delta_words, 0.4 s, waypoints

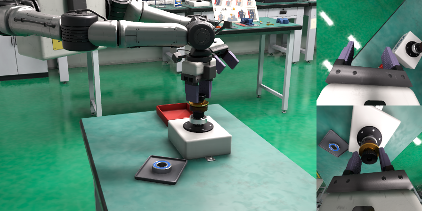R 110 362 1135, 0 100 0, 69 0 72, 47. L 227 334 1371, 59 61 -53, -67 0 -75, 72. Base. Camera 521, -1 33 95, 100 2 0

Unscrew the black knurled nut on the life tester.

R right 0 cw 50 B500500500
